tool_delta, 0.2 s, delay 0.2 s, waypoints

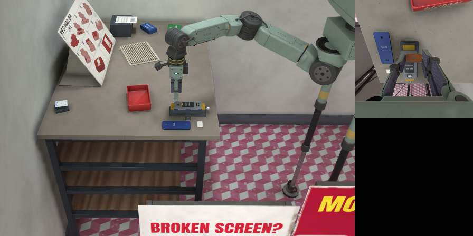R 8 944 1283, 0 100 0, 0 0 100, 38. Base. Camera 1034, 1 64 76, 100 -1 0

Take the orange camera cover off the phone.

R533559526500500500491
